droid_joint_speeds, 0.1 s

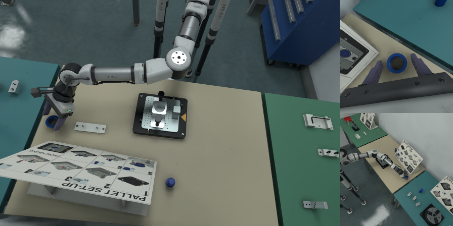R joints 4 80 90 76 129 57 -47, 792 -512 38, 49 -45 -74, -68 -73 0, 72. Torso joints 625. Base. Camera 1048 -114 777, -42 7 -90, -8 99 11

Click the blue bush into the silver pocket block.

[0.00, 0.00, 0.00, 0.00, 0.00, 0.00, 0.00, 0.69, 0.000, 0.000, 0.000, 0.00]
